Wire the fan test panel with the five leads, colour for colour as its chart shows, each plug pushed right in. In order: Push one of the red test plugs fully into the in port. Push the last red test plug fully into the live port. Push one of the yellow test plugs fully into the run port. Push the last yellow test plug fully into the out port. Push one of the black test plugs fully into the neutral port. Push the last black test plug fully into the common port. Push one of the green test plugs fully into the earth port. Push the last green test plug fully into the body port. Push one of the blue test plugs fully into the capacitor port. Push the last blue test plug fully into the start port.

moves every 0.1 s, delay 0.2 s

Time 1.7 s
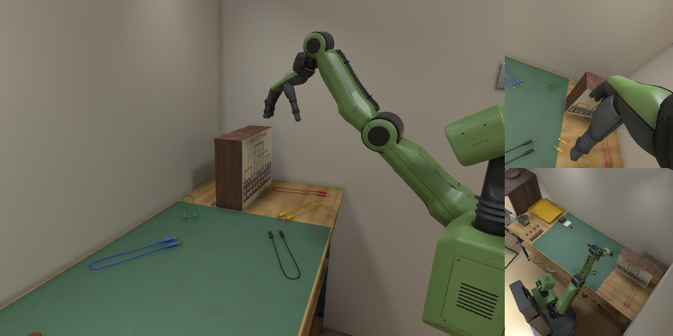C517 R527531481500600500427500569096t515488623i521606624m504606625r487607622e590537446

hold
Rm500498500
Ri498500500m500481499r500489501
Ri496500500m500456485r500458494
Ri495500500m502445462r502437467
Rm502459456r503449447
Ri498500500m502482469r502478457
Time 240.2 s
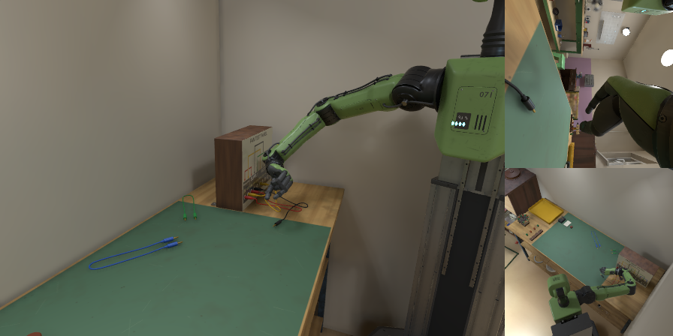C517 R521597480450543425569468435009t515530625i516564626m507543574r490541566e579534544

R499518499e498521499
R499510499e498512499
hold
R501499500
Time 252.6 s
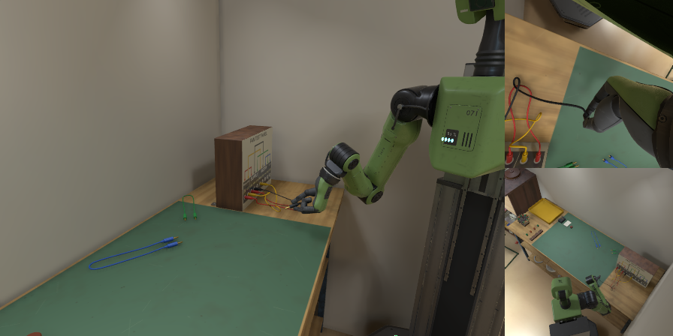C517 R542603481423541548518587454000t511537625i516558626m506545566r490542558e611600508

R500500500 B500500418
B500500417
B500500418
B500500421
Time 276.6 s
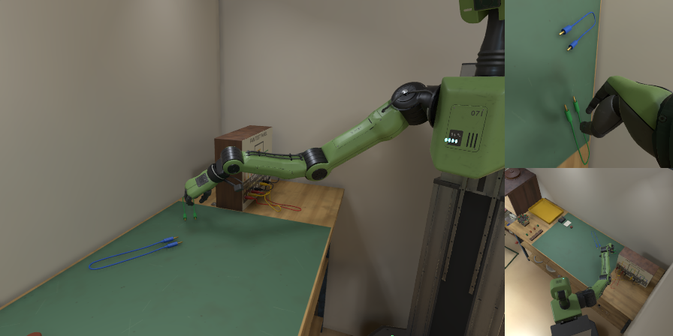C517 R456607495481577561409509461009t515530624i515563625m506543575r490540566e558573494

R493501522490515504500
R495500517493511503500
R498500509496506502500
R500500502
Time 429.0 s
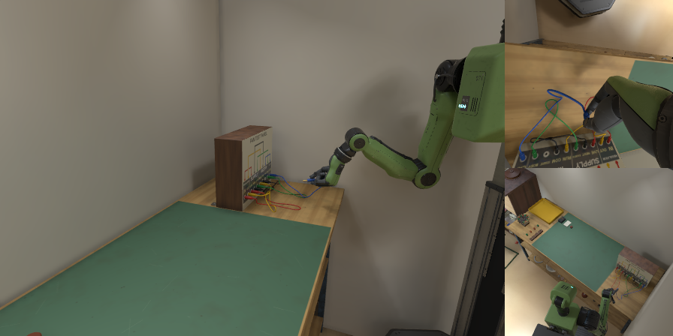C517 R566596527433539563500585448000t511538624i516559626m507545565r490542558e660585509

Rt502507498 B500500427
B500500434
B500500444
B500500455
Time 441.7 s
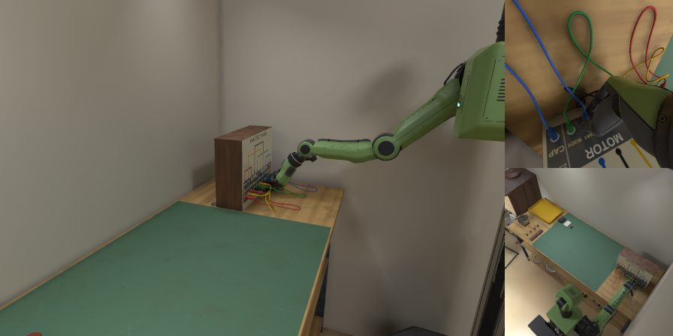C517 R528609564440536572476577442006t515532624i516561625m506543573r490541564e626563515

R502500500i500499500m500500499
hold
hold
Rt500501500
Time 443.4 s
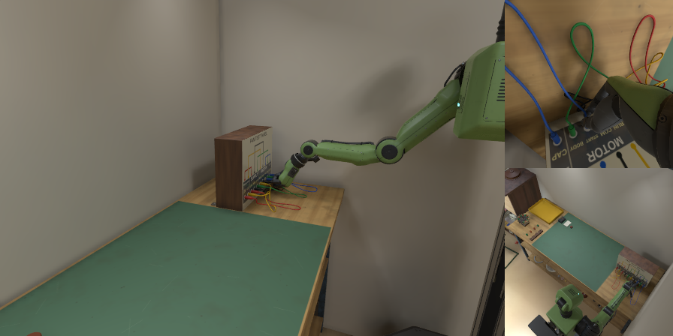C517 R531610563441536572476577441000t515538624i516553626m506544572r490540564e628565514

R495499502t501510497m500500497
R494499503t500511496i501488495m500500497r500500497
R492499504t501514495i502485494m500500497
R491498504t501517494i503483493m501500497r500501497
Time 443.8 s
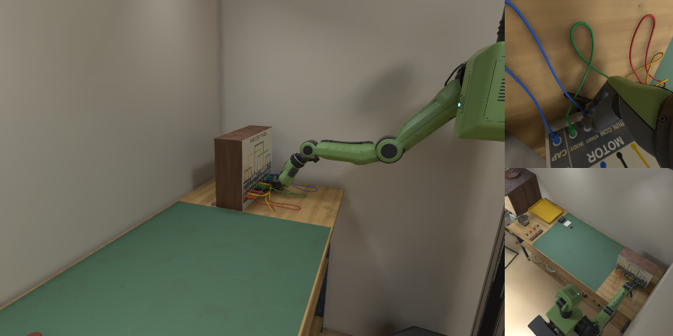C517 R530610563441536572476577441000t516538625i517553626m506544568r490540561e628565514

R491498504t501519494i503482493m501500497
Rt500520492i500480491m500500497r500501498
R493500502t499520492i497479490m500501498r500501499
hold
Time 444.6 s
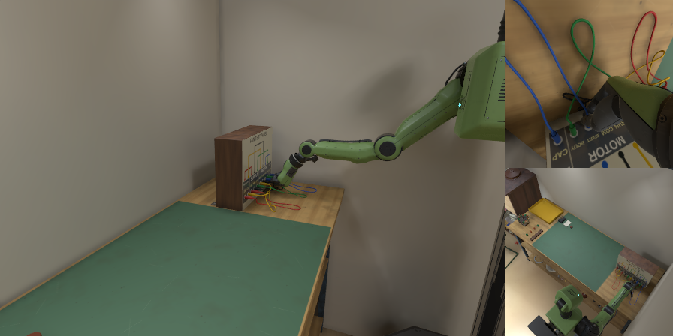C517 R530611564441537572476577441000t516540624i518552626m507545563r490543556e626563515

R490496501
hold
hold
R495498500t501518493i502481492m500500501r500500501
R498499500t500507497i500493497m500499505r501499504
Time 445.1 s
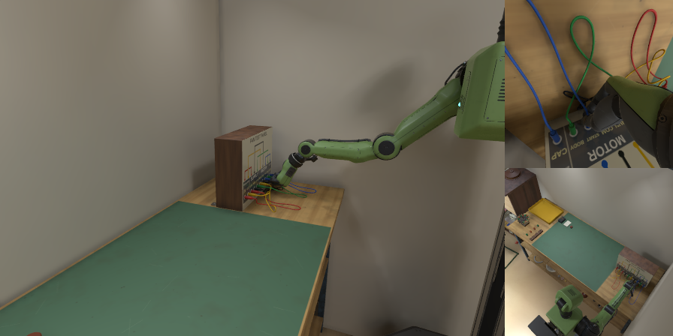C517 R529610564441537572477577441000t516540624i518552626m506545563r489543556e625562516

R500499499t499495499i499506499m500498510r501498508
R501499498t499491500i498511499m500500508r500500507
R501499498t499490500i497512499m500500508r500499506
Ri498509500
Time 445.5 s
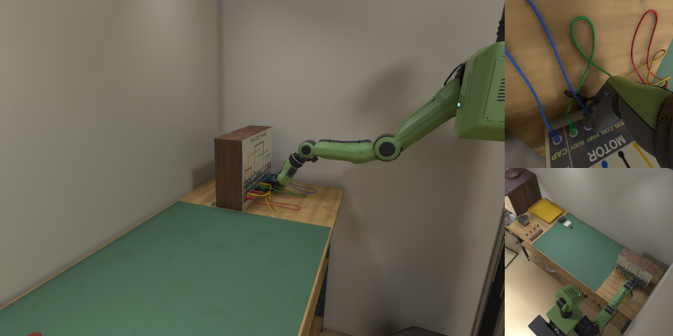C517 R529610564441536572476577442000t516537624i517555625m506543569r490541561e627564515

R502500501t500498500i499504500m500500502
hold
Ri500501501
hold
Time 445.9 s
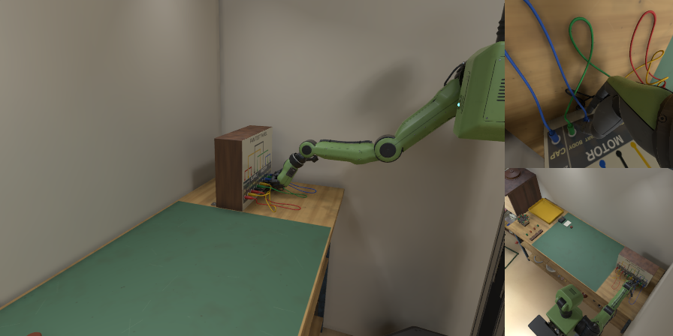C517 R529610564441536572476577442010t515529624i515564625m506544575r490541566e627564515

R500499499
R503496496499500500500i500499500
R507491491499500501500
R511485488499500502500
R516480488499500503500i500499500
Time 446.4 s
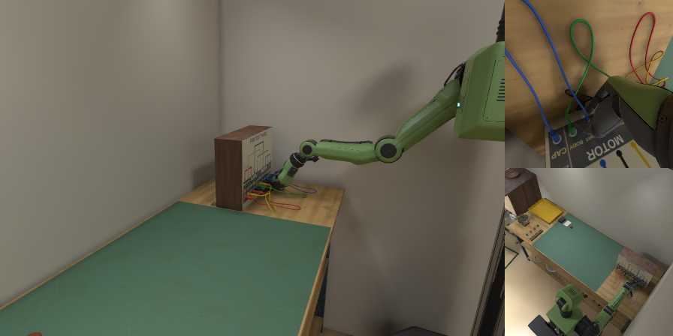C517 R530609563441536572476577441010t515530624i515565626m506544575r490541566e629566513

R519475491500501504500
R521471494501501505500
R522465497503502507500
R523460499504502510500
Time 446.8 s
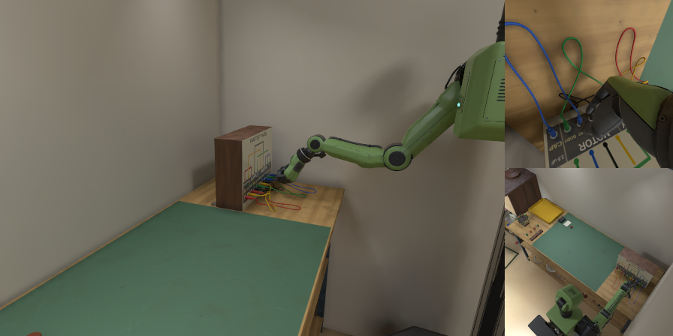C517 R537600558440534572472575441009t515530624i515564626m506544575r490541566e637573508

R524458500505502511500
R524459500505502511500
R525460500505502511500
R526462499505502510500
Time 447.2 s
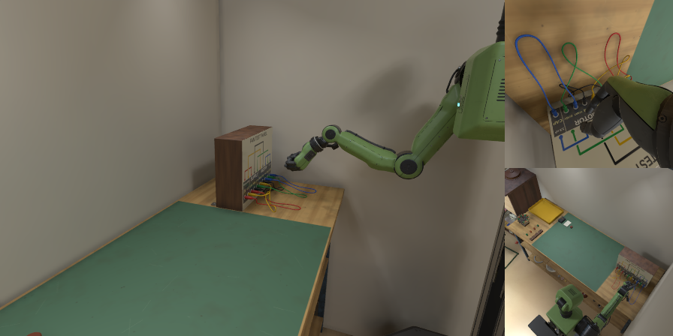C517 R546584557437522575461574446009t515530624i515564626m506544575r490541566e645578504

R523469498504501508500
R518477498503501506500
R510488500
hold
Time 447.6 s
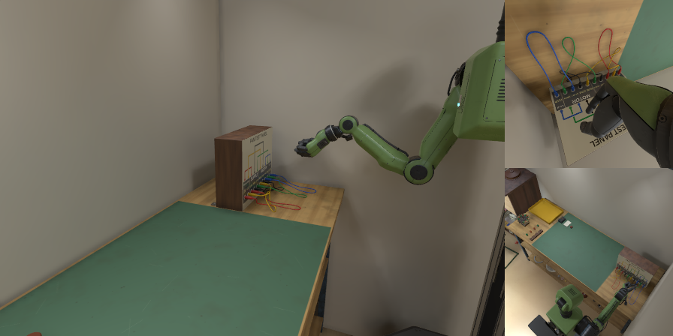C517 R555570556437510577451572451009t515530624i515564626m506544575r490541566e651581502

R500500501
hold
hold
hold
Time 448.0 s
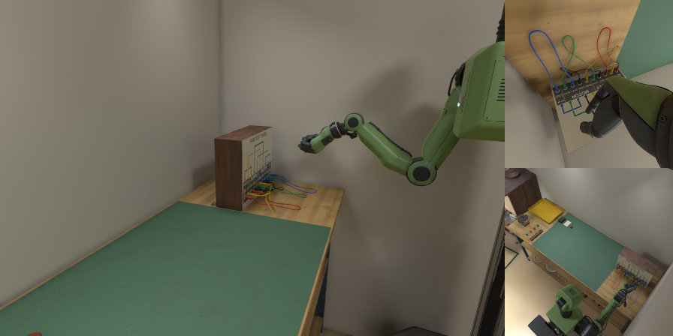C517 R558567556438507578449571452009t515530624i515564626m506544575r490541566e652581502

hold
hold
hold
hold
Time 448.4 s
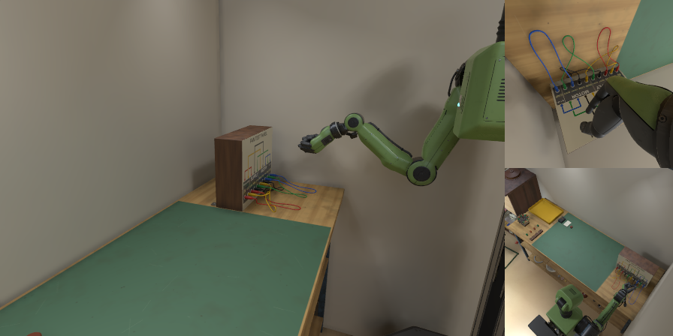C517 R558567556438507578449571452009t515530624i515564626m506544575r490541566e652581502

hold
hold
hold
hold
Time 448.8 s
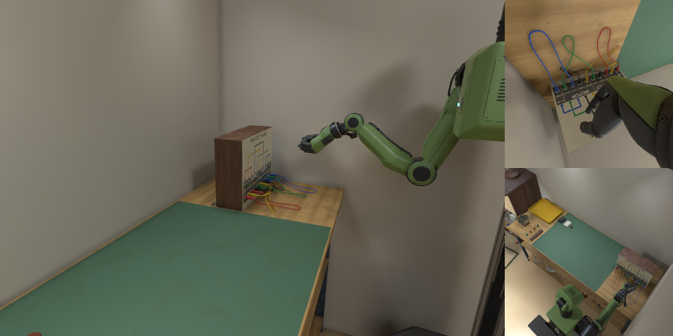C517 R558567556438507578449571452009t515530624i515564626m506544575r490541566e652581502

done
